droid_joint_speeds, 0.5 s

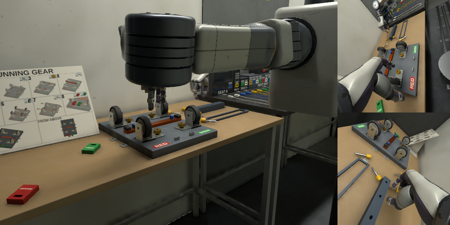R joints 90 46 -101 73 127 -61 -65, 614 -230 904, -1 0 -100, 18 98 0, 20, tips 15 22 124, 15 71 126, 6 44 74, -10 40 66, -21 39 60. L joints 81 88 -75 126 110 -61 -27, 401 286 991, 0 -1 -100, -48 88 0, 85, tips 15 3 124, 24 -97 125, 6 -97 125, -10 -40 66, -21 -39 59. Torso joints 657. Base. Camera -167 830 1164, 66 -70 -25, -73 -68 -2

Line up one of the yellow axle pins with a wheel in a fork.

[-0.19, -0.64, 0.13, -1.03, 0.11, -0.38, -0.57, 0.79, 0.000, 0.000, 0.000, 0.000, 0.000, 0.000, 0.000, 0.000, 0.000, 0.000, 0.000, 0.000, 0.000, 0.000, 0.000, 0.00, 0.00, 0.00, 0.01, 0.00, 0.00, 0.00, 0.12, 0.000, 0.000, 0.000, 0.000, 0.000, 0.000, 0.000, 0.000, 0.000, 0.000, 0.000, 0.000, 0.000, 0.000, 0.000, 0.000, 0.000, 0.000, 0.000]
